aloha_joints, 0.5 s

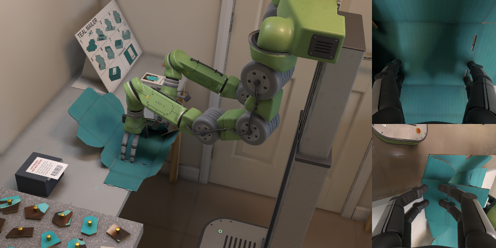R joints 2 -13 32 87 79 -130 -35, 446 -80 46, 4 52 -85, 1 85 52, 18, tips 18 -19 147, 18 16 145, -18 17 146, -18 -19 147. L joints -19 -2 50 48 41 -120 -31, 509 50 15, 1 0 -100, 1 100 0, 126, tips 18 75 146, 18 -74 147, -18 -74 147, -18 74 146. Torso joints 728. Base. Camera 62 1290 1135, 16 -78 -61, -96 -26 7
[-0.328, -0.030, 0.881, 0.845, 0.711, -2.086, -0.546, 1.00, 0.018, 0.075, 0.146, 0.018, -0.074, 0.147, -0.018, -0.074, 0.147, -0.018, 0.074, 0.146, 0.032, -0.219, 0.564, 1.525, 1.381, -2.265, -0.615, 0.15, 0.018, -0.019, 0.147, 0.018, 0.016, 0.145, -0.018, 0.017, 0.146, -0.018, -0.019, 0.147, 0.728, 0.000, 0.000, 0.000]

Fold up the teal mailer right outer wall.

[-0.330, -0.032, 0.860, 0.844, 0.697, -2.064, -0.560, 0.93, 0.019, 0.070, 0.148, 0.018, -0.073, 0.147, -0.018, -0.069, 0.148, -0.018, 0.071, 0.148, -0.023, -0.211, 0.561, 1.530, 1.305, -2.250, -0.590, 0.19, 0.018, -0.018, 0.147, 0.018, 0.022, 0.148, -0.018, 0.031, 0.150, -0.018, -0.018, 0.147, 0.727, 0.000, 0.000, 0.000]
